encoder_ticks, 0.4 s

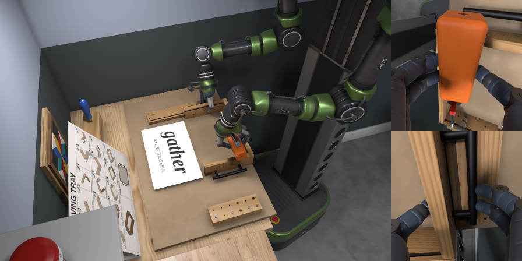R joints 28 -19 103 39 -92 77, 322 -272 901, 0 -1 -100, -29 -96 1, 44, tips 0 -31 145, 12 31 146, -12 31 146. L joints -29 -1 104 0 -82 -166, 395 20 999, -35 2 -94, 90 -29 -34, 35, tips 0 28 145, 12 -25 145, -12 -25 145. Torso joints 827. Base. Camera 893 571 1951, -33 -55 -77, -84 54 -3
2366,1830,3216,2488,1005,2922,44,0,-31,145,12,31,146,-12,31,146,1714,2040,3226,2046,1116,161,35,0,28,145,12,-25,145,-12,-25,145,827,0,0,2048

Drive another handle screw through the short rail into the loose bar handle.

2369,1831,3215,2491,1003,2919,30,0,-2,134,12,7,139,-12,6,139,1715,2040,3228,2047,1115,160,20,0,-10,127,12,2,135,-12,5,132,827,0,0,2048
